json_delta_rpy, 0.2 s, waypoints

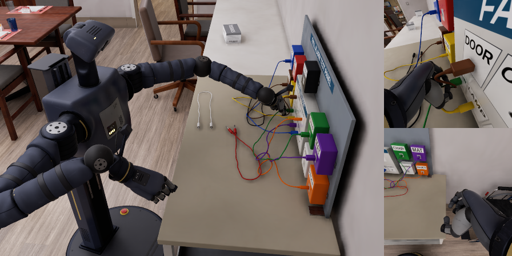R 438 -248 225, 4 50 -86, 100 -7 0, 14, tips 17 26 106, 17 67 108, 7 43 75, -10 40 66, -21 39 60. L 681 557 47, 47 19 -86, 27 -96 -7, 0, tips 15 -36 106, 19 -51 106, 7 -44 69, -10 -41 62, -21 -40 56. Base. Camera 811 -888 941, -32 76 -57, 93 36 -4

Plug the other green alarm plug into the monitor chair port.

{"right": {"position": {"x": -0.2, "y": 1.3, "z": -0.1}, "grip": 0.14, "thumb": {"thumb_x": -0.1, "thumb_y": -0.2, "thumb_z": 0.0}, "index": {"index_x": -0.8, "index_y": -0.2, "index_z": -0.1}, "middle": {"middle_x": 0.0, "middle_y": 0.0, "middle_z": 0.1}, "ring": {"ring_x": 0.0, "ring_y": 0.0, "ring_z": 0.1}, "little": {"little_x": 0.2, "little_y": 0.0, "little_z": 0.0}}, "left": {"position": {"x": -2.3, "y": 3.8, "z": -1.2}, "rotation": {"roll": -0.1, "pitch": 0.4, "yaw": -0.1}, "grip": 0.04, "thumb": {"thumb_x": 2.0, "thumb_y": 6.0, "thumb_z": 0.0}, "index": {"index_x": -2.0, "index_y": -12.0, "index_z": 1.0}, "middle": {"middle_x": 0.0, "middle_y": 0.0, "middle_z": 5.0}, "ring": {"ring_x": 0.0, "ring_y": 0.0, "ring_z": 1.8}, "little": {"little_x": 0.0, "little_y": 2.0, "little_z": 3.0}}}
